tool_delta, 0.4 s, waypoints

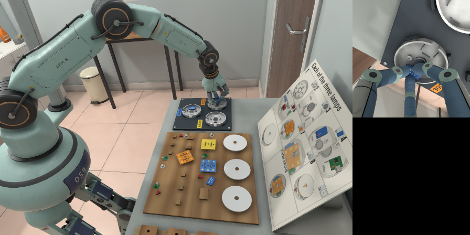R 101 586 857, 17 96 24, -97 11 22, 11, tips 0 -12 144, 13 5 145, -14 5 146. Base. Camera 617, -9 61 79, 99 14 0

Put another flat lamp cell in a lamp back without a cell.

R493498477492517500518t500490503i508507502m495506501 B500500500
